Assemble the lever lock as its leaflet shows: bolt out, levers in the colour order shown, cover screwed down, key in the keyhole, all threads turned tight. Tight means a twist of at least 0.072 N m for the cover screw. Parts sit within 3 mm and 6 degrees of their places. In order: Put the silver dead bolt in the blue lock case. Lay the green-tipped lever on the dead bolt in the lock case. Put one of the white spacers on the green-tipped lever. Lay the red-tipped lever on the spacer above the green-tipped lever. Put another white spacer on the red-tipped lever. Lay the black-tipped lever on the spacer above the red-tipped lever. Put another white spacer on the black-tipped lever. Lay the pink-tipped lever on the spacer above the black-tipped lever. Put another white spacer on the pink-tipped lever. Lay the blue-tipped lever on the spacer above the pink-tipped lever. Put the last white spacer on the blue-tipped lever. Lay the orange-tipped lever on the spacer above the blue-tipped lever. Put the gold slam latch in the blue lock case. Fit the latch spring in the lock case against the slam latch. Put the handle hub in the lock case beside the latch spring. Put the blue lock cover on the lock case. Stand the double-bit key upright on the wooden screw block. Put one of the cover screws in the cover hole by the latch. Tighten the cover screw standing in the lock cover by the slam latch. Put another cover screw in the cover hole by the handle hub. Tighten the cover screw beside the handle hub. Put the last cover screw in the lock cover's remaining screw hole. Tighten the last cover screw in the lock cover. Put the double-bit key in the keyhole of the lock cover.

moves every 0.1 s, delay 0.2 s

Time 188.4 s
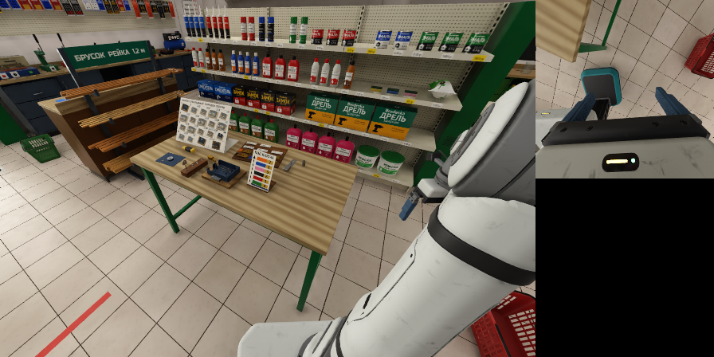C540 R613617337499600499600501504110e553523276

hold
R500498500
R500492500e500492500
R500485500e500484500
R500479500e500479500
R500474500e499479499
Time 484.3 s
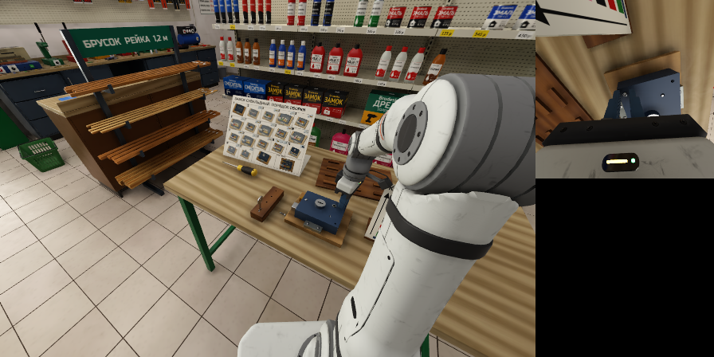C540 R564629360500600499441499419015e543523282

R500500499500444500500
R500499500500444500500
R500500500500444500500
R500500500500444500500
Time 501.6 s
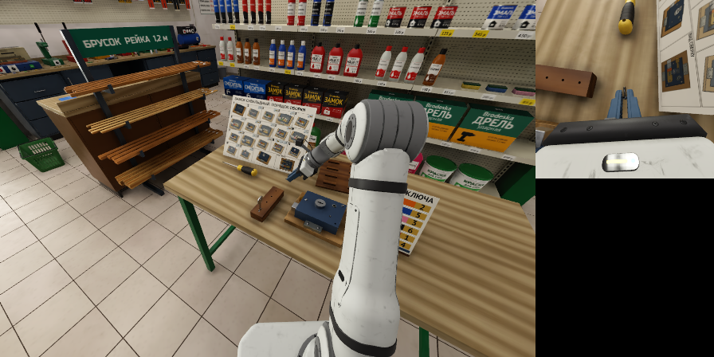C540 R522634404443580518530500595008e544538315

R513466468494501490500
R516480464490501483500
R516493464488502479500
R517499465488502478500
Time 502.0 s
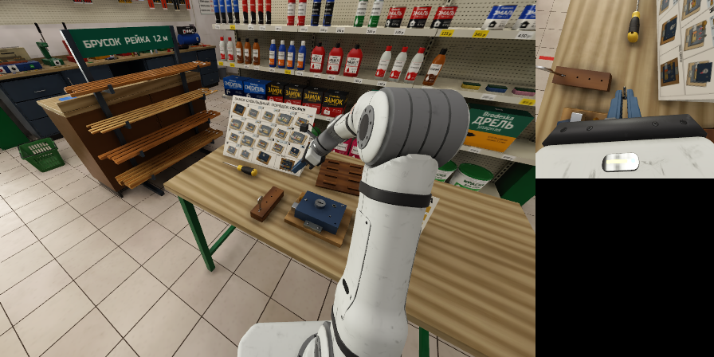C540 R525618395448584516532501595008e543530302

R517502467488502478500
R516502468488503477500
R516502469488503476500
R516501469489502476500
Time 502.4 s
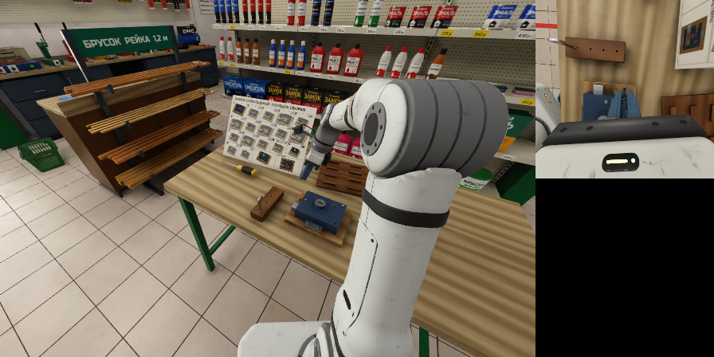C540 R533616380477597502536507593008e539526292

R516500470489502477500
R515499470489503477500
R514500472489503476500
R514499473490502476500
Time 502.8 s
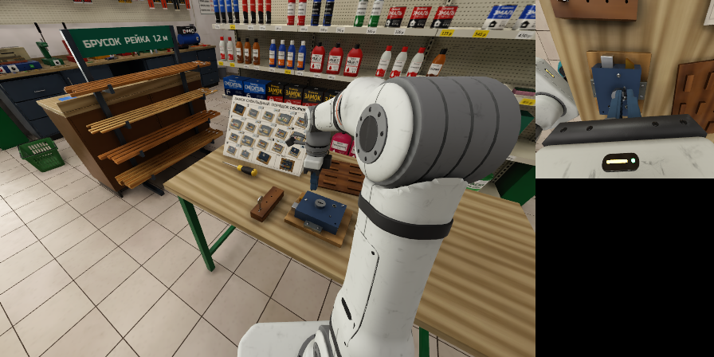C540 R540616367511598486542508590008e535525288

R514498473490502476500
R514497473490502477500
R514497471491502478500
R514498470493502482500
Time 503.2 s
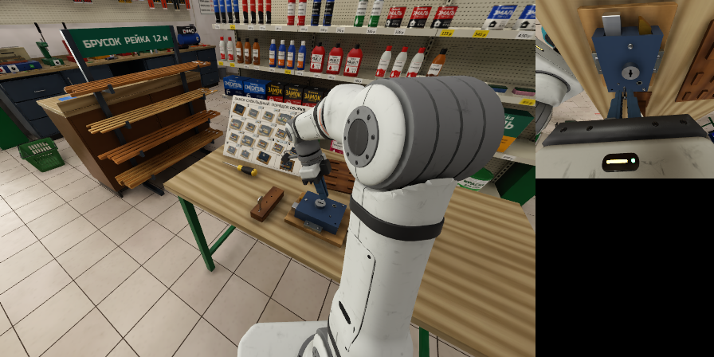C540 R546615355543586472548505588008e532525288

R510505476496501489500
R506513485
R502517493
R501517498
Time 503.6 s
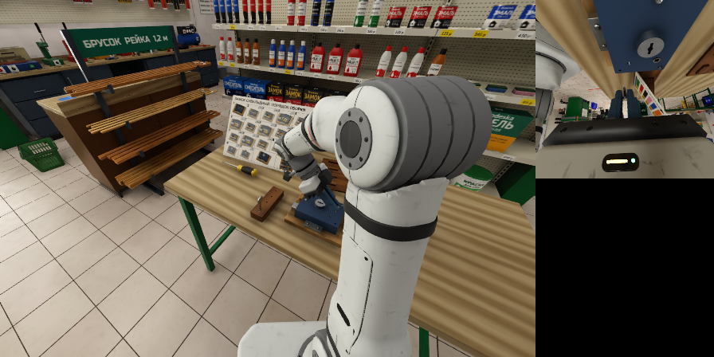C540 R552615344562569463551501586008e530525288

R500514500
R500510500
R500506500
R500504500
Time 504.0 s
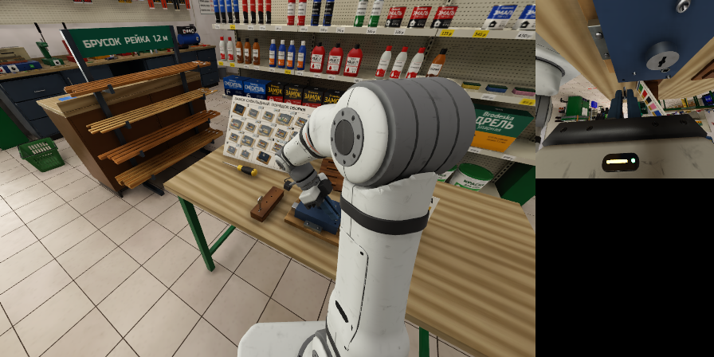C540 R552622342563568462551501586008e530526290

hold
hold
R500500500
hold
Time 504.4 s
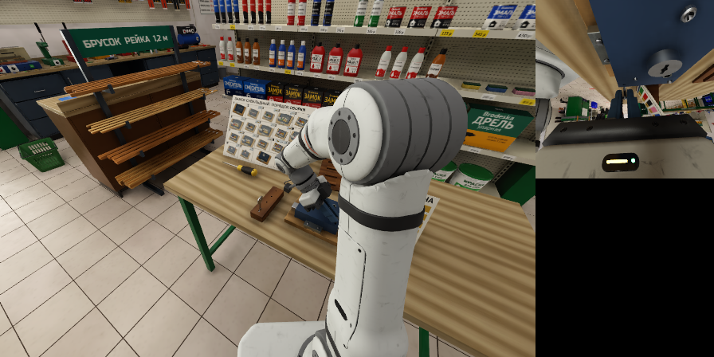C540 R552624342563568463551501586008e530526292

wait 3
R500501500499500501500
R500502500498501501500
R501503500
R500504500
R500504499
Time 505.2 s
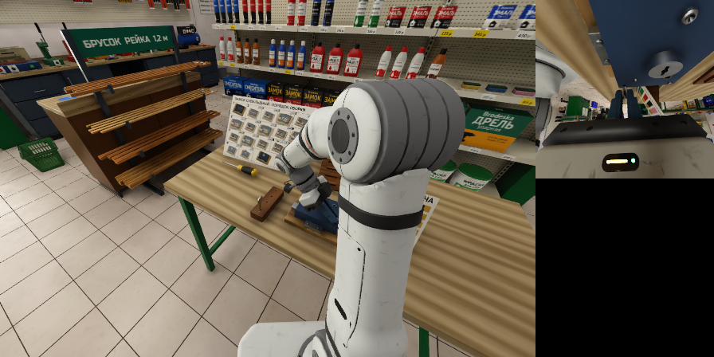C540 R552624342562568461551502586008e530526293

R500504500
R500503500
hold
hold
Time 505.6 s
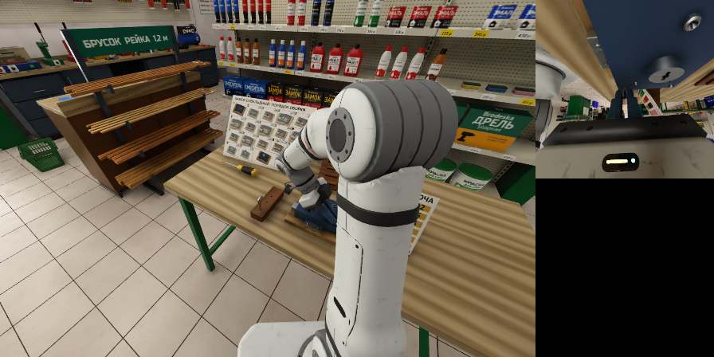C540 R553626342562568461551503586008e530527294

hold
R500500500500500500510
R500500500500500500507
hold
hold
